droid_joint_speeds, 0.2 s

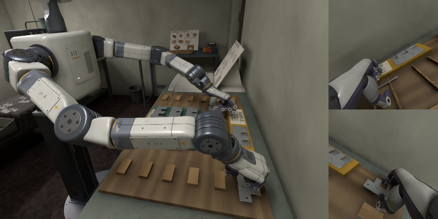R joints 65 26 -39 40 60 -58 0, 777 -301 885, -2 24 -97, 100 6 -1, 16, tips 17 25 107, 17 69 108, 6 43 74, -10 40 66, -22 39 60. L joints 77 22 -89 69 48 -42 64, 739 44 888, 14 -25 -96, -98 7 -16, 37, tips 15 -11 113, 15 -82 114, 6 -44 74, -10 -40 66, -21 -40 59. Torso joints 678. Base. Camera 669 -704 1296, -23 86 -45, 97 22 -6

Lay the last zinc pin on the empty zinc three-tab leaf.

[0.00, 0.00, 0.00, 0.00, 0.00, 0.00, 0.00, 0.83, 0.000, 0.000, 0.000, 0.000, 0.000, 0.000, 0.000, 0.000, 0.000, 0.000, 0.000, 0.000, 0.000, 0.000, 0.000, -0.01, -0.01, 0.00, -0.01, -0.01, 0.00, 0.00, 0.75, 0.011, -0.058, -0.035, 0.011, 0.053, -0.030, 0.000, 0.000, 0.000, 0.000, 0.000, 0.000, 0.000, 0.000, 0.000, 0.000, 0.000, 0.000, 0.00]
